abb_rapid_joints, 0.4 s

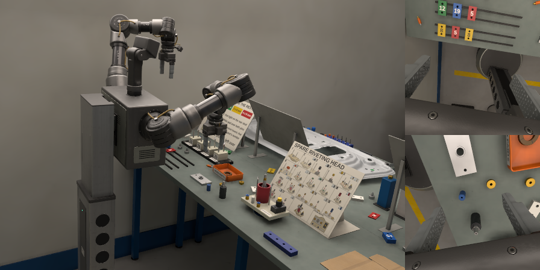R joints 117 6 -106 110 -69 21 -80, 444 -40 197, 0 0 -100, 100 7 0, 78. L joints -7 147 25 102 -84 57 122, 389 420 462, 0 0 -100, 0 -100 0, 110. Torso joints 747. Base. Camera -649 -1840 961, 47 82 -32, 88 -47 7
T_ROB_R: MoveAbsJ [116.7,6.0,-105.7,109.9,-69.1,20.7,-79.7], vmax, fine, tool0;
T_ROB_R: g_MoveTo 78.5;
T_ROB_L: MoveAbsJ [-7.2,146.8,24.9,101.8,-83.8,56.7,122.4], vmax, fine, tool0;
T_ROB_L: g_MoveTo 110.0;
Set_torso [746.9];
Set_base [0.0,0.0,0.0];

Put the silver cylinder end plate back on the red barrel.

T_ROB_R: MoveAbsJ [107.2,-3.9,-108.7,105.2,-66.4,11.5,-75.2], vmax, fine, tool0;
T_ROB_L: MoveAbsJ [-7.2,146.9,25.0,101.8,-83.8,56.8,122.6], vmax, fine, tool0;
